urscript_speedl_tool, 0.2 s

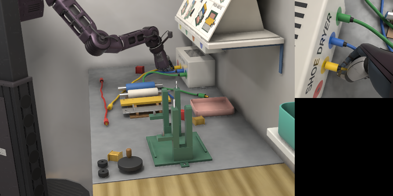R 84 576 2008, 45 60 66, 2 73 -68, 0, tips 13 32 104, 13 49 104, 6 37 60, -8 34 54, -18 33 49. Base. Camera 1447, -2 34 94, 100 5 0

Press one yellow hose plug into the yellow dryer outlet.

speedl(in_tool([0.025, -0.022, 0.013, -0.13, 0.18, 0.26]), a=5)
rq_move(255)
set_thumb([0.005, 0.017, -0.015])
set_index([0.003, -0.018, -0.012])
set_middle([0.000, 0.003, -0.009])
set_ring([0.000, 0.000, -0.007])
set_little([0.000, 0.000, 0.000])
set_base([-0.001, 0.001, 0.00])
